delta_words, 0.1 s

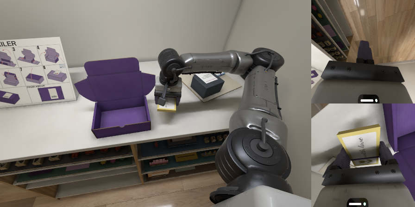R 48 423 402, 0 100 0, -100 0 9, 74. L -308 381 -84, 0 100 0, -28 0 -96, 0. Base. Head -72 48. Camera 532, 0 74 67, 100 0 0

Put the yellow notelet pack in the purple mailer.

R left 6 up 1 near 1 ccw 1 close 4 L right 0 B500500500
